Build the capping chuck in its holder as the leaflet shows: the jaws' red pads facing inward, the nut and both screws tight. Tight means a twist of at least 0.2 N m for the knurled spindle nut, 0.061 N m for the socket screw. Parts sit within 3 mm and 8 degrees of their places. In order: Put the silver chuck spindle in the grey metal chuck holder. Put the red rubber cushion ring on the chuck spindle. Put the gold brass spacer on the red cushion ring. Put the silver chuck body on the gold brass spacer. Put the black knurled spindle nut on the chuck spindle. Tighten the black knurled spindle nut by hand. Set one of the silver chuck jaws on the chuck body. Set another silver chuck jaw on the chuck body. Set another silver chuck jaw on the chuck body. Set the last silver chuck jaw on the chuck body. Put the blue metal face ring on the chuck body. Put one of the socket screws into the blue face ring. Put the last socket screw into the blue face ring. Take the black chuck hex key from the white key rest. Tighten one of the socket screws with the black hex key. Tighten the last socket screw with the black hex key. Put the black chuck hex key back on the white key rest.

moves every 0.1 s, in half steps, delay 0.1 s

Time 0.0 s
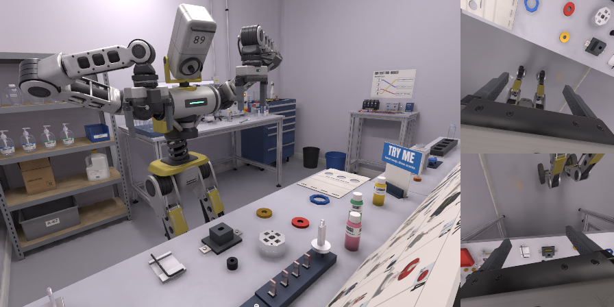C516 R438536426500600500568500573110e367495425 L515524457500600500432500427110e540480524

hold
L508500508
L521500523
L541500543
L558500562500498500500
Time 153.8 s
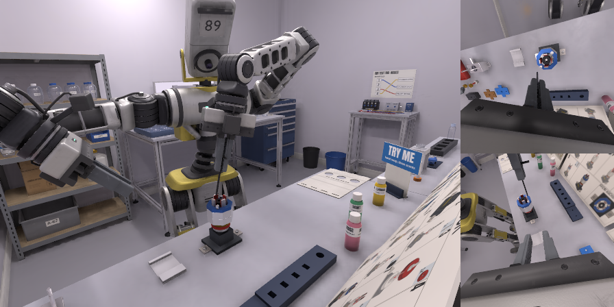C516 R448547351562571534548500412022e374524391 L488549378484598491589519541003e543479436

L492500500520402491500
L492500500518404489500
L492500502514408488500e452502492
L494506502510424490500e474514487
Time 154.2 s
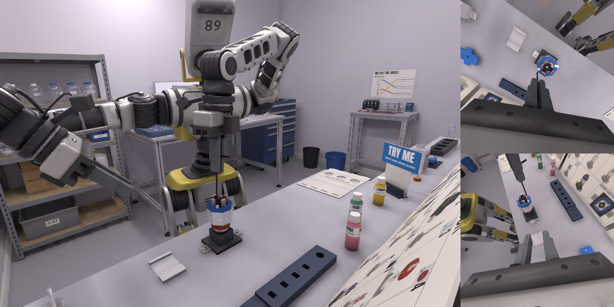C516 R448547351562571534548500412022e374524391 L486549378496600497540504591003e531477436

L498516502506450492500e491520484
L498522500504474496500e500520486
L498524500e506518488
L500518500500498500500e506514492
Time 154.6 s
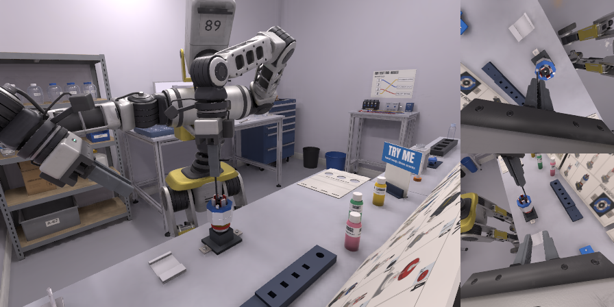C516 R448547351562571534548500412022e374524391 L486552378500600500517500599003e530480433

hold
hold
L500500500
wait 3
L500506500
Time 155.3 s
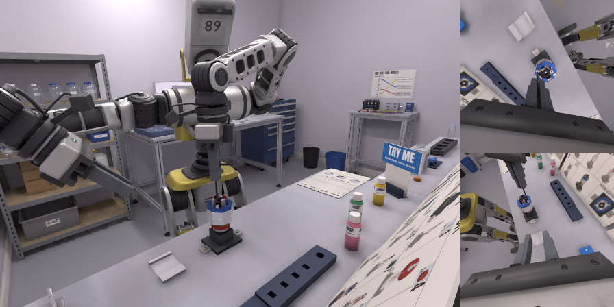C516 R448547351562571534547500412022e374524391 L486554378500600500517500599003e531482432

L500512498
L500514498
L498510500
L500506502
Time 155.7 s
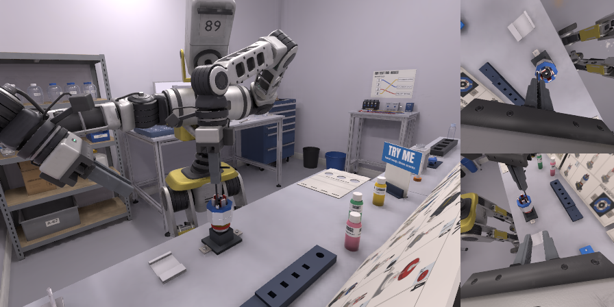C516 R448547351562571534547500412022e374524391 L486556378500600500517500599003e530483432

L500506502500508500500
L500508500502546500500
L500508500502588500500
L500508502502610500500
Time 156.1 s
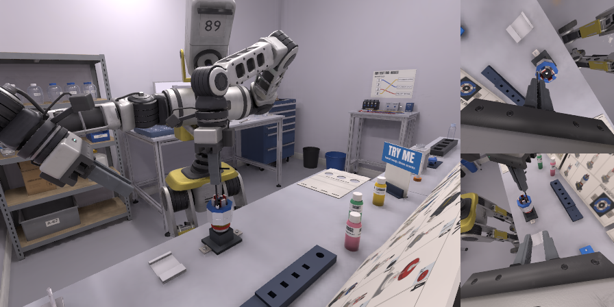C516 R448546352562571534548500412022e374524391 L486556378500600500539500592003e532485431

L500508502500614500500
L500508502500614500500
L500508502502614500500
L500508500502614498500
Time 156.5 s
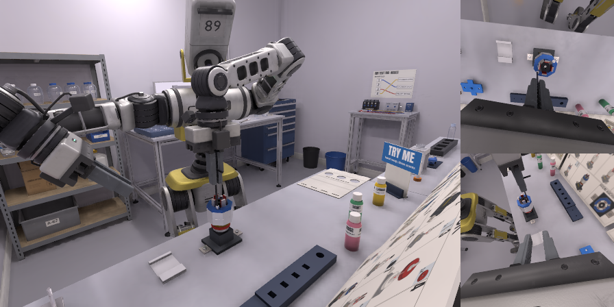C516 R448547352562571534547500412022e374524391 L486556378500600499594501533003e536490429

L500508500500614498500
L500508502500614500500
L502508500502614500500
L502508500502614500500e506518494
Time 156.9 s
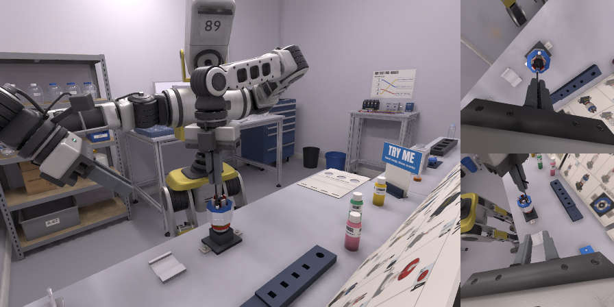C516 R448547352562571534547500412022e374524391 L485556378500600499587500451003e538494427

L500508500500614500500
L500508500500614500500
L500508500500614500500
L500508500500614500500
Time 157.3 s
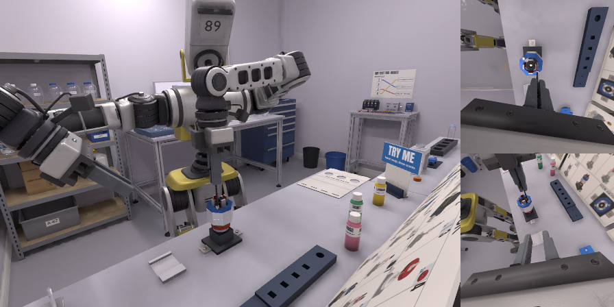C516 R448546352562571534547500412022e374524391 L485556378500600500522500402003e539498426

L500508500500614500500
L500508500500614500500
L500508500500614500500
L500508500500614500500
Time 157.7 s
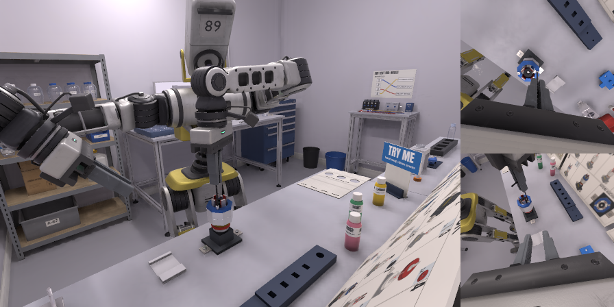C516 R448546352562571534547500412022e374524391 L486556378500600499441500419003e540501425

L500508500502614500500
L500508500502616500500
L500508500500616500500e504510498
L500508500500614500500e502508498
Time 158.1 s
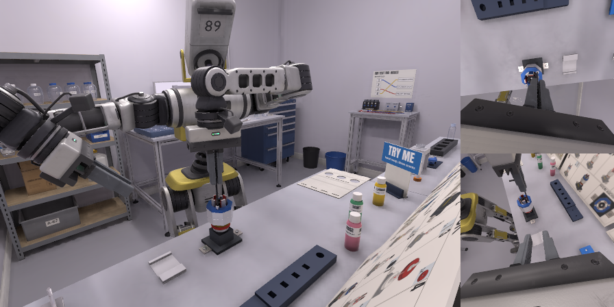C516 R448547352562571534547500412022e374524391 L486556378500600500400500491003e541504425

L500506500502606500500
L500502500502566500500
R500500500 L500502500500524500500
hold
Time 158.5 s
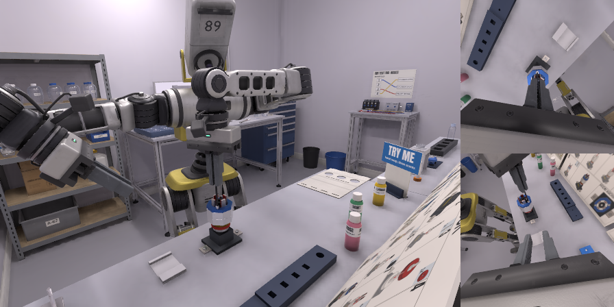C516 R448547351562571534547500412022e374524391 L486557378500600500413500549003e541505424

hold
L500494500500492500500
L500488500500478500500
L500486500500446500500
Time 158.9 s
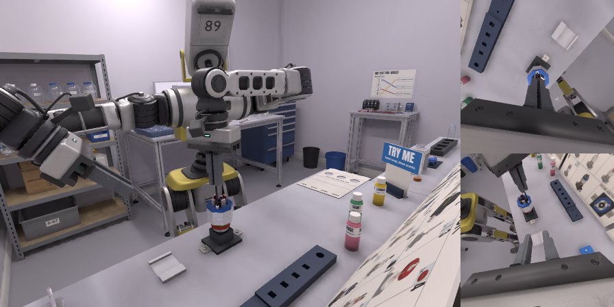C516 R448547351562571534548500412022e374524391 L486556378500600500411500546003e541504424

L500492500500416500500
L500498500500396500500
L500500500500386500500
L500500500500382502500
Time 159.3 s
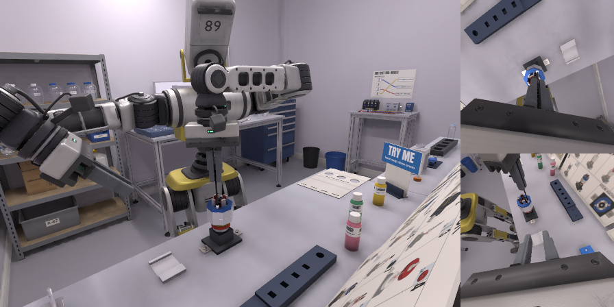C516 R448547351562571534547500412022e374524391 L486555378500600500401500483003e541502425

L500498500500382502500
L500498500500382500500e496480504
L500500498500380500500
L498500500500380500500
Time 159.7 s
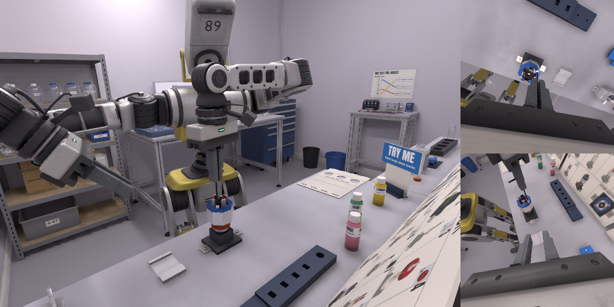C516 R448547351562571534547500412022e374524391 L486555378500600500451500413003e540499426

L500500500500380500500
L500500500500382500500
L500500500500382500500e492478508
L500500500500380500500
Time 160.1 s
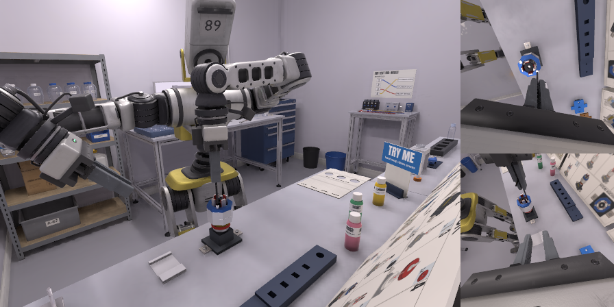C516 R448547352562571534547500412022e374524391 L486555378500600500537500407003e539495427

L500500500500380500500
L500500500500382500500
L500500500500382500500
L500498500500380500500
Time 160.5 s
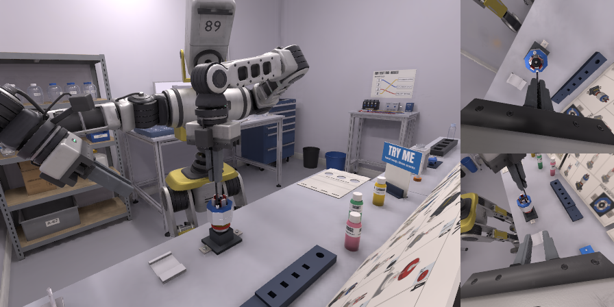C516 R448547351562571534547500412022e374524391 L486555378500600500596500471003e537491428

L500500500500380500500
L500500500500382500500e484474509
L500500500500382500500
L500498500500380500500
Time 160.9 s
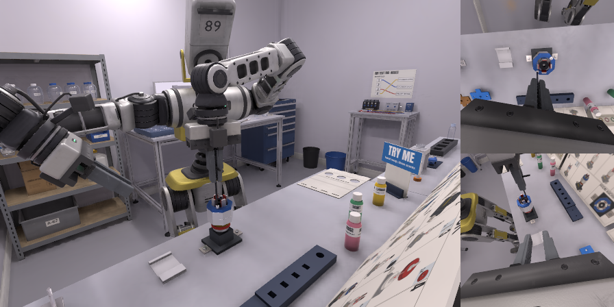C516 R448547351562571534548500412022e374524391 L486555378500600500583500556003e534486430

L500500500500380500500
L500500500500382500500
L500500500500390500500
L500500500500428500500
